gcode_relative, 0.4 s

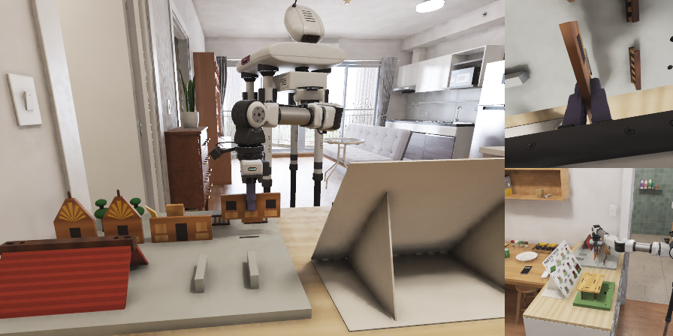R 726 -463 109, 0 1 -100, -97 26 0, 8. Base. Camera 1286 -661 344, -92 33 -23, 34 94 -1

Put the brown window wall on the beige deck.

G91 G1 X21.1 Y77.7 Z49.2 A-0.1 B-0.2 C0.0 S0.0
